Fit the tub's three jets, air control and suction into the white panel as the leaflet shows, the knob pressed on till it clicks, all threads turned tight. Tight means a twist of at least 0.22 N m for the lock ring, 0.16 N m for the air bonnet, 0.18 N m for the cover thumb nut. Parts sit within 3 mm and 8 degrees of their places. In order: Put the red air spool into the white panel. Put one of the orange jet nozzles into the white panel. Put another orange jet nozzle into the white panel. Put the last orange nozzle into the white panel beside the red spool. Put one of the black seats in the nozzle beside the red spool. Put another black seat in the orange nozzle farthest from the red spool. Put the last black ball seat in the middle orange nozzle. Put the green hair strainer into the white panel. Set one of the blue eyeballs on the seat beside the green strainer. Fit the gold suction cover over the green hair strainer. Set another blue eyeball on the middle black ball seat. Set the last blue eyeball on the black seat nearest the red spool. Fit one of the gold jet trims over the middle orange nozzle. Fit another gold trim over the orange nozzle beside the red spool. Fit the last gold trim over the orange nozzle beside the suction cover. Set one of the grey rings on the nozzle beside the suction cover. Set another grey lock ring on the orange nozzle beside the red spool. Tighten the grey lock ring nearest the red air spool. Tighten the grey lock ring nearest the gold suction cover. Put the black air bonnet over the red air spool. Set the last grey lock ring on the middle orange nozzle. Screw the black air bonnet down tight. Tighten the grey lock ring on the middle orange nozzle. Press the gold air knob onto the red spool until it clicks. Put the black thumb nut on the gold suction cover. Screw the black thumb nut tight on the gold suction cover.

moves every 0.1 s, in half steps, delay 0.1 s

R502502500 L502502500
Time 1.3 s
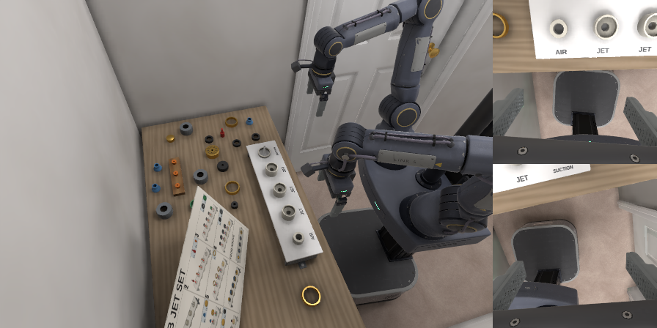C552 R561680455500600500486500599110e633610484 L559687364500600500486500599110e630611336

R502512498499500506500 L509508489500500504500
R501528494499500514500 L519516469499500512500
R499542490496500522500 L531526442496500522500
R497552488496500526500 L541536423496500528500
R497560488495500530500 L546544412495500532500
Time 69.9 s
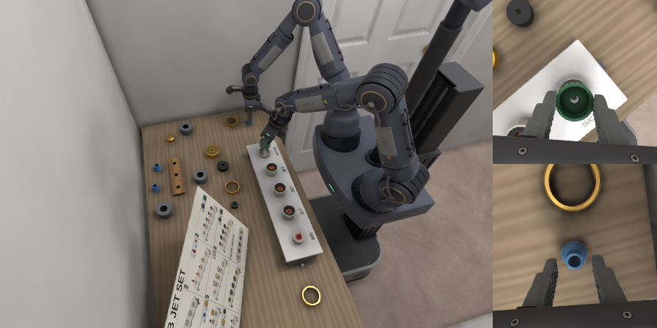C552 R505743502500600500496500600037e552622504 L519719444474595515550500586040e581616393

R502518498 L502510498
L504512499
R502502500 L502520498
L502528498
L502532498500500500500
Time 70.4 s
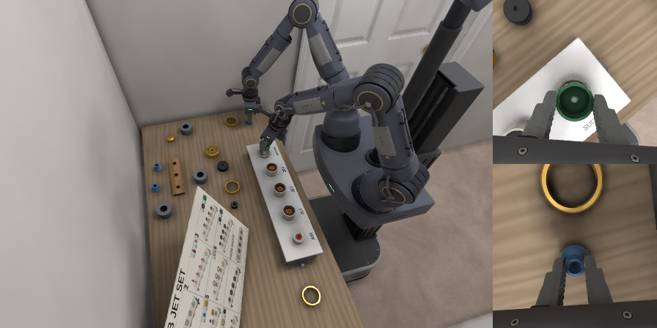C552 R505746502500600500496500600020e550623505 L519722444474595515550500586040e580617394

L502532498
L502532498
L502530498
L502522498
L502514498500500500511
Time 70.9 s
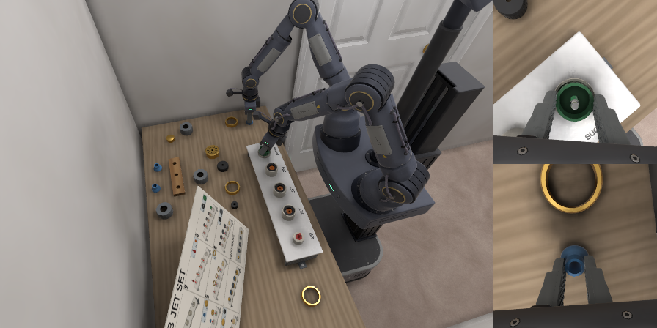C552 R505746502500600500496500600020e550623505 L519730444474595515550500586040e576619398

hold
L502504498
hold
hold
hold
R503476495 L503478495500500500525
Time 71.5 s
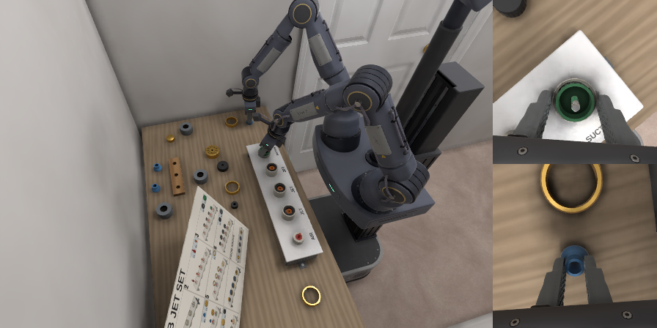C552 R505746502500600500496500600020e550623505 L519731444474595515550500586051e575620399

R505448485 L501456486
R512426460 L499448455
R519420435 L498456420
R523426415 L497476395
R526436405 L496494389
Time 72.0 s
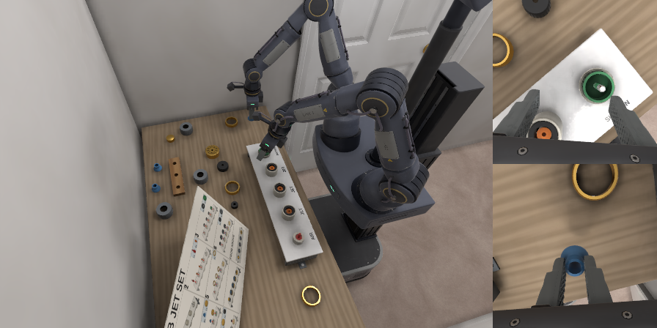C552 R508730493500600500496500600020e560616502 L519721433474595515550500587076e580615389

R527444399500492500500 L497506385
R527450397500484500500 L497508385
R530458394498478500500 L499508385
R531466390498476500500 L499508385500498500500
R531478388500474500500 L505510385498486498500
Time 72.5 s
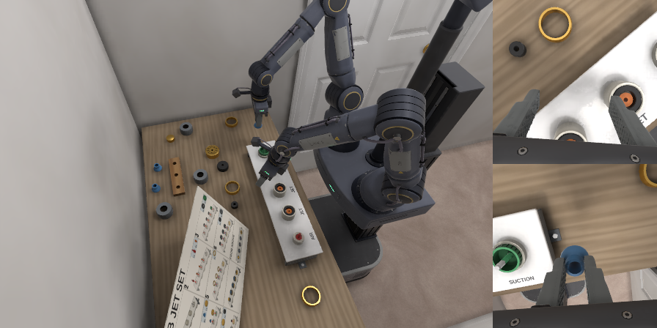C552 R514717466500600500484500599020e568612498 L517722403474595515550500586076e583614369

R529490388500474500500 L511510384495476493500
R531502386498472500500e462508466 L516510383494468491500
R531510386498474500500 L521510386496466491500
R531518386500474500500 L530510384496466491500
R528522391500476500500 L535510387496466489500e524496480
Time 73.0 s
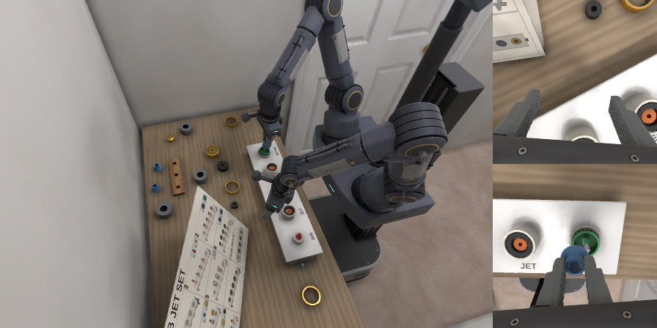C552 R522716437500600500462500592020e561613490 L521724373478597507529500596076e588614358

R523526415498480500500 L541510390498466489500e524496482
R515526446498488500500 L544510395498466489500
R510518473 L552510394498466489500
L555508399498466489500
R502502500 L559510402500468490500
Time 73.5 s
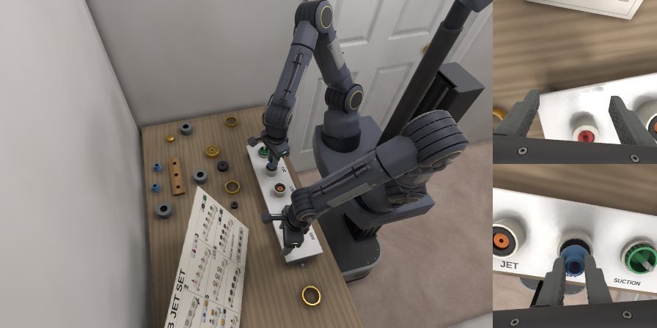C552 R526721421500600500451500587020e553616477 L532726345486599500499500600076e594613352

L561514402500466490500
L558522404502466490500
L558530408502468490500
L554548417502468490500
L547562430502468490500
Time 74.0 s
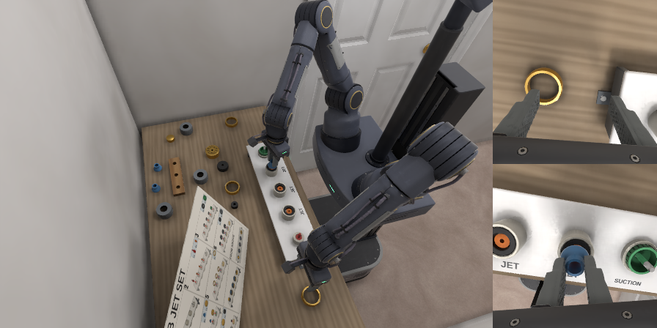C552 R526721421500600500451500587020e553616477 L547732320495600499469499595076e596615346

L530562455502476492500
L517554477501486496500
L506532493500494498500
hold
hold
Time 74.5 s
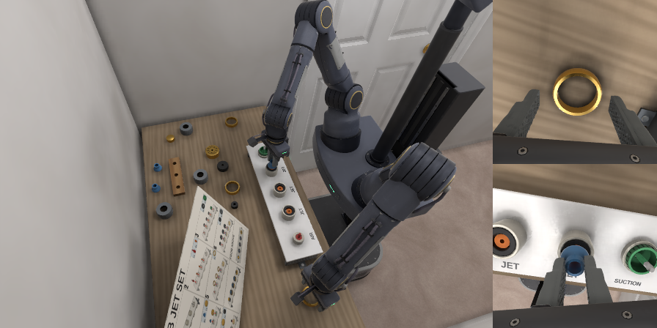C552 R526721421500600500451500587020e553616477 L552744311500600501455500589076e588622339

L502500502
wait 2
R501502504 L501502504
hold
R499502504
hold
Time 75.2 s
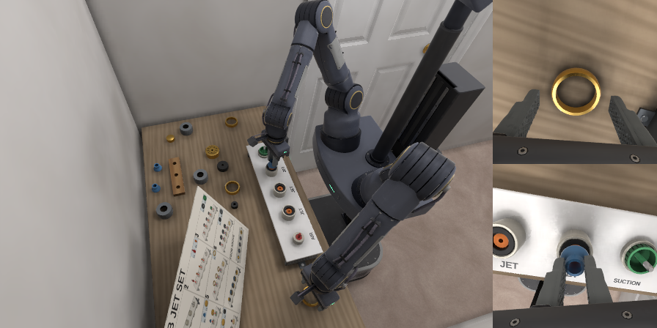C552 R526721421500600500451500587020e553616477 L552744312500600500455500589076e588622339

hold
hold
R502506502
R502512500498498502500
R502514500
R502512502500500502500
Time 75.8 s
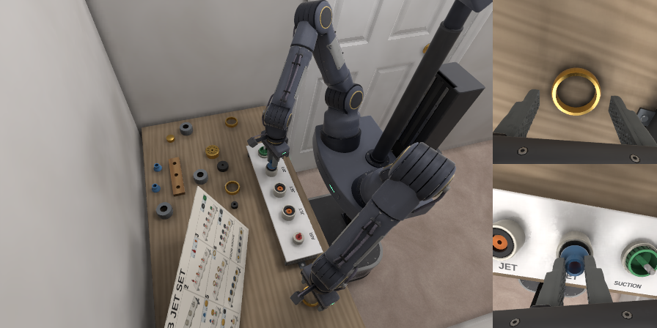C552 R526722421500600499450500587020e552616477 L552744312500600501455500589076e588622339

R502510502
R502510502500500500510
hold
R502504502
hold
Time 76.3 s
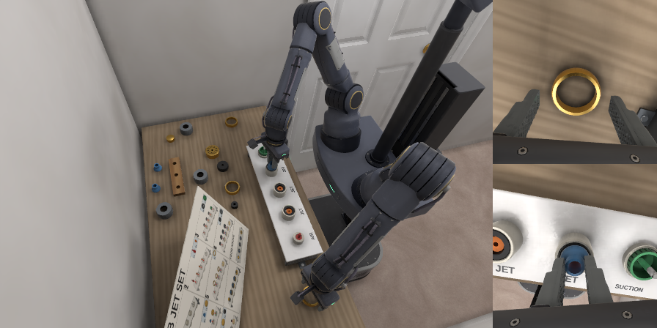C552 R526724421499600500450500587028e551616476 L552744312500600501455500589076e588622339

hold
hold
R502478502500502502540
R495456505500502502540
R472454519500506500532
R444474535500510498500
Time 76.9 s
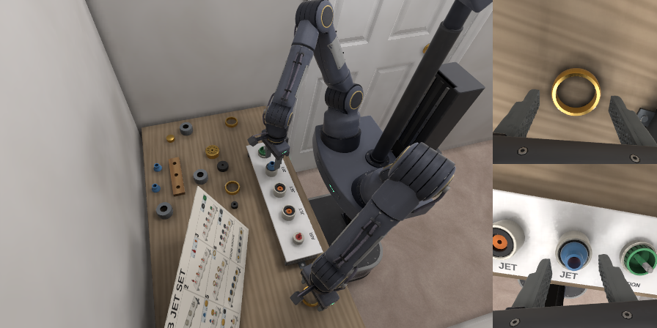C552 R525720421499600499451500587058e554615478 L552744312500600501455500589076e588622339

R421502547500512500500
R409524555500512500500
R407540556500512500500
R404544558500514500500
R404546558500514500500
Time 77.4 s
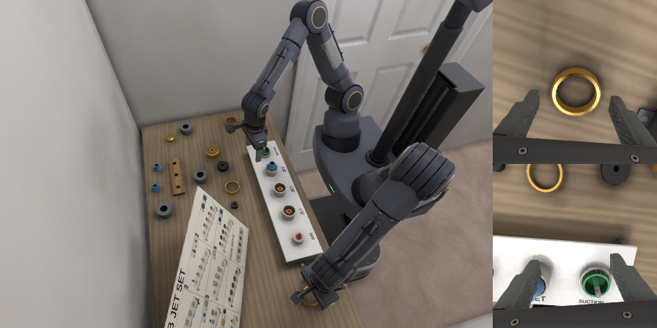C552 R506720433500600500460500591075e548618482 L552744312500600501455500589076e587622339

R409544555500514500500
R407546556500514502500
R407546556500514502500
R407546556502514502500
R412546551502512500500
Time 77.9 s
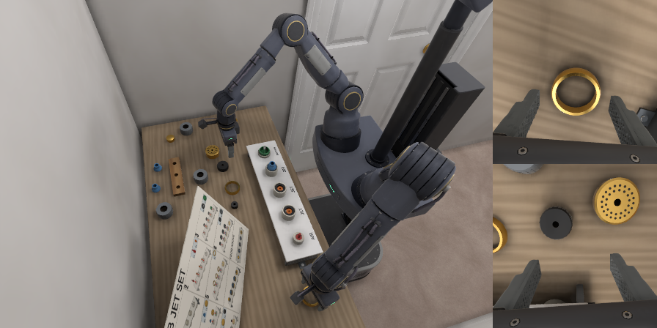C552 R481732447500600500471500596075e535629483 L552744312500600500455500589076e588622339

R433542539500510500500
R454538527
R481522514500502502500
R495510505
hold
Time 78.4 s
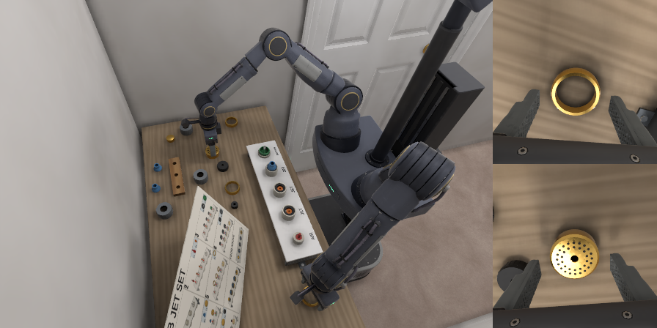C552 R466741456501600500478500598075e525641484 L552744312500600500455500589076e588622339

hold
hold
hold
R502498498
hold
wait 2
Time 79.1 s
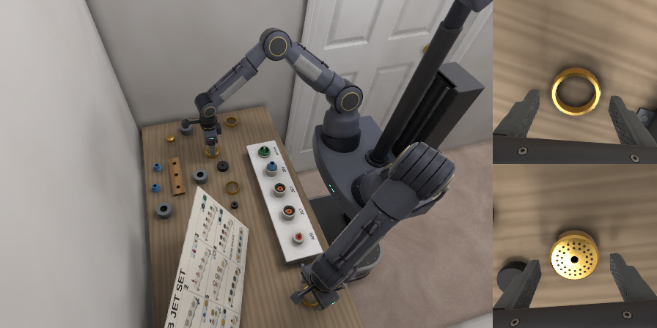C552 R466741456500600500478500598075e526640483 L552744312500600500455500589076e588622339

R502510500
R502518500
R502528500
R502532502500500500460
R504524503500500500460
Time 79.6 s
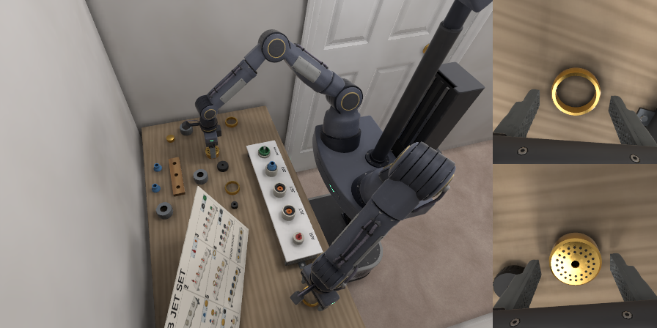C552 R466745456500600500478500598075e524642483 L552744312500600500455500589076e588622339

R502512502500500500460
hold
R502502500500500500460
R502502500500500500490
R502502500500500500490
R502502500500500500490
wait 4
R508480500
R521458496
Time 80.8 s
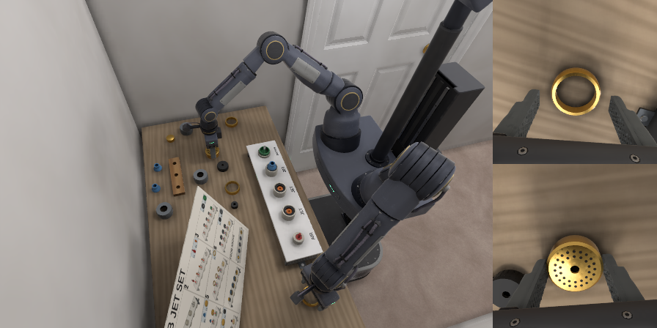C552 R466747456500600500478500598059e523643483 L552744312500600500455500589076e588622339

R549440490e542446515
R577438483500498500500
R594440480
R598444479500498500500
R598448479
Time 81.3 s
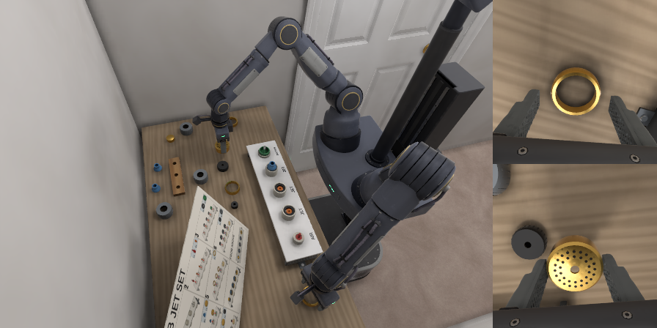C552 R479734453499600500477500597059e535630486 L552744312500600500455500589076e588622339

R598446479500498498500
R600446480500496498500
R602448480
R602456480
R596470481
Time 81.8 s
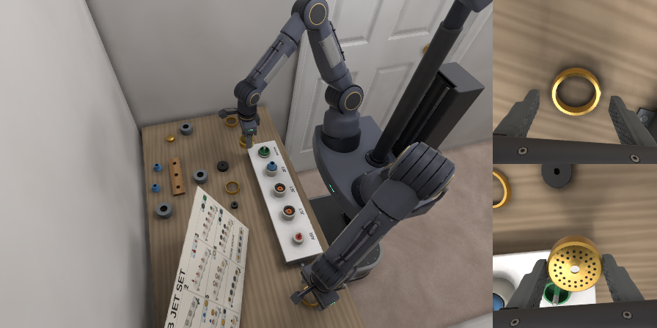C552 R504720447499600500475499597059e553616489 L552744312500600501455500589076e588622339

R573496484498498498500
R543518490
R517518495 L500502502
R506508499500500500500
hold
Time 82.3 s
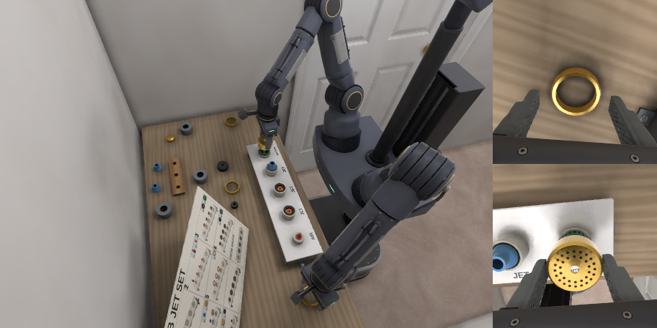C552 R520718444501600500474500597059e561613490 L552744312500600501455500589076e587622339

hold
R502506502
R502514502500500502500
R502532502
R502546500
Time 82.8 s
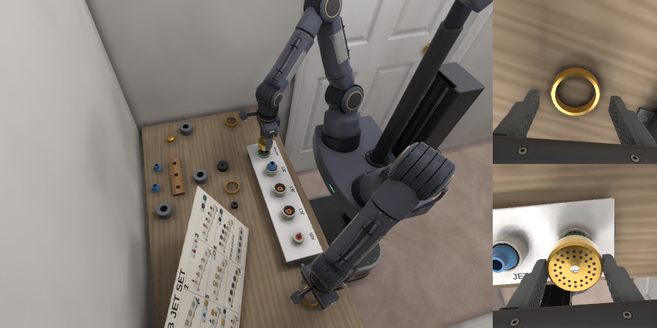C552 R520720444500600500474500597059e560613490 L552744312500600500455500589076e587622339

R502542502
R502528502
R502526502
R502532500
R502528500
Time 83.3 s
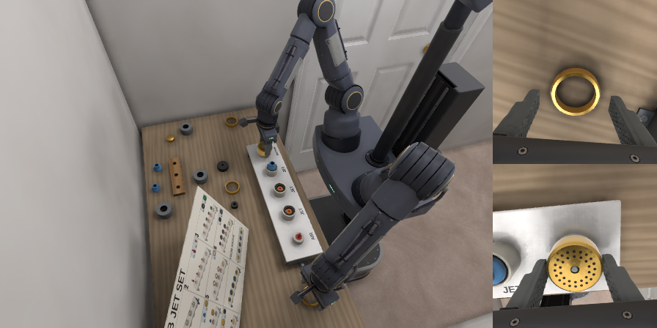C552 R520728444499600500474500597059e555615487 L552744312500600500455500589076e587622339

R502516500500500500510
R502508502
hold
hold
hold
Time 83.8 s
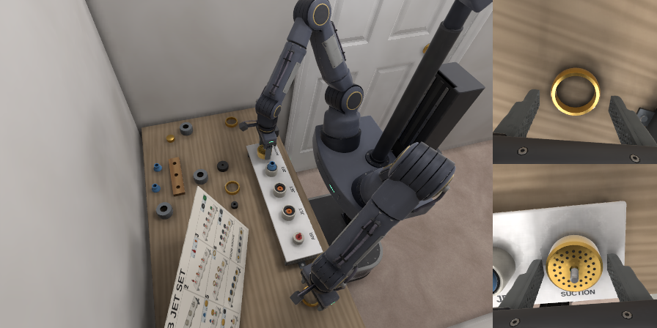C552 R520732444500600500474500597069e552616485 L552744312500600500455500589076e587622339

hold
R500480500500500502468
R494462501499502504500
R463466501496504509500
R429486500495504513500
R400506500496506518500
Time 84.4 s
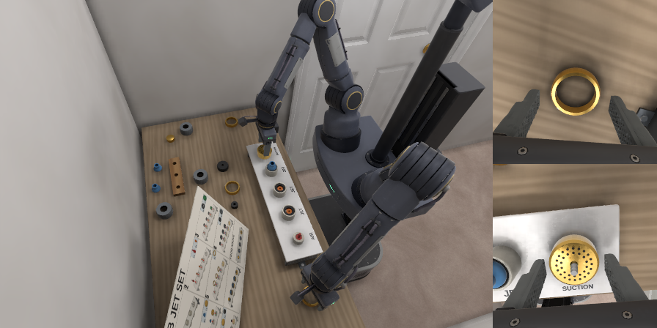C552 R517727444497600499476500597056e556615488 L552744312500600500455500589076e587622339

R390516498496508522500
R384520499495508524500
R386520497495506524500
R385518495495508524500e453530480
R385516493495508524500e453532478
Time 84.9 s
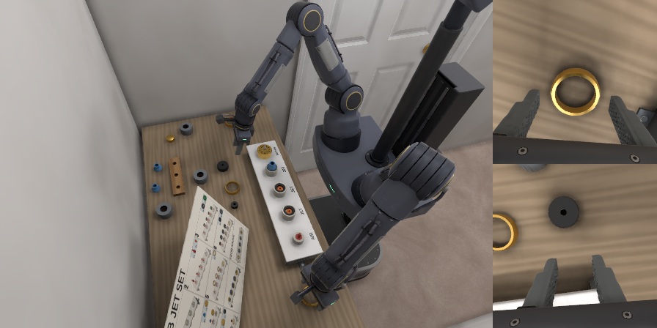C552 R489730443479598496481500598037e546620483 L552744312500600500455500589076e587622339

R384514491497508524500e457534473
R382512490497508526500
R386510489497508526500
R384510489497508524500
R384510487497508524500
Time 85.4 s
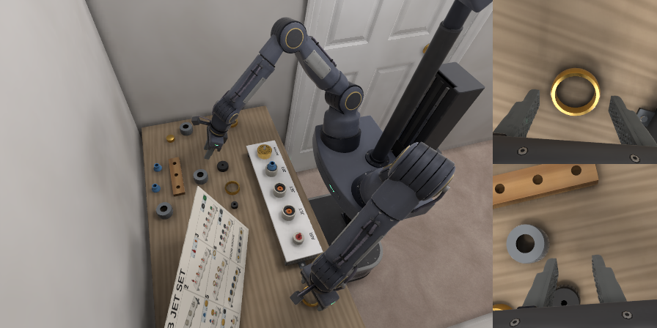C552 R459733441460591495488500599037e534630476 L552744312500600500455500589076e588622339

R384510487497508524500
R384508487499506526500
R384510487499506526500
R386510487499508524500
R392512488500508522500
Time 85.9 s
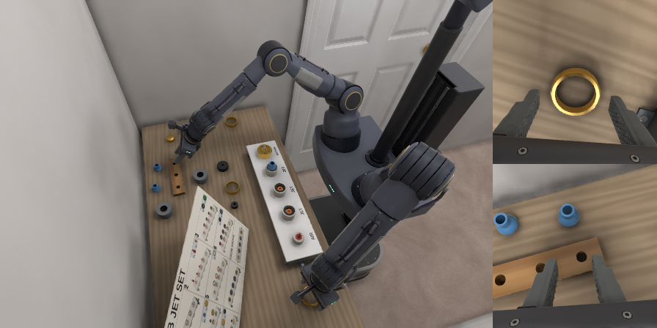C552 R429735437442581497494500600037e523645466 L552744312500600500455500589076e588622339

R416516491498506518500
R444520493498502512500
R474514497498502508500
hold
hold
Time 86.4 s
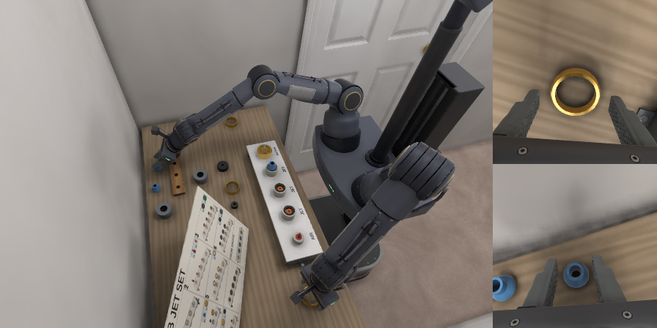C552 R410739435432573499499500600037e516662460 L552744312500600500455500589076e588622339

R502500502
R502502502
R502510500
R504516501
R504524501
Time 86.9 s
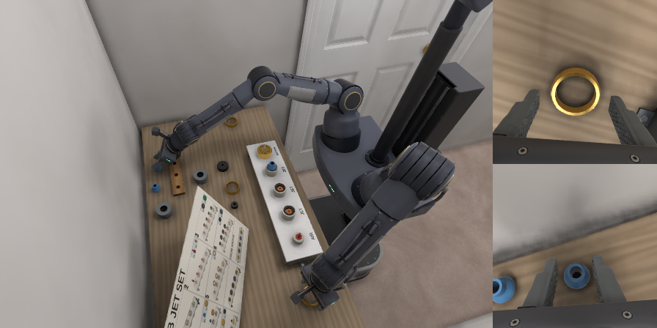C552 R410740435432573499499500600037e516662459 L552744312500600500455500589076e588622339

R504524501500500500463
R502518500
R502510500
R502504502
hold
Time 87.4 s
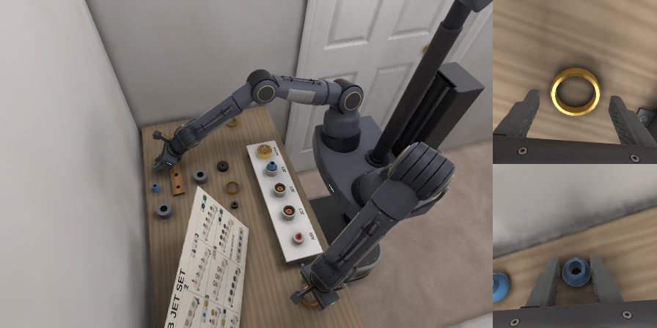C552 R410744435432573499499500600026e515665458 L552744312500600500455500589076e588622339

hold
hold
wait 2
R507474497500502500500
R518450491500504500500
R546436475500508500500e533430480
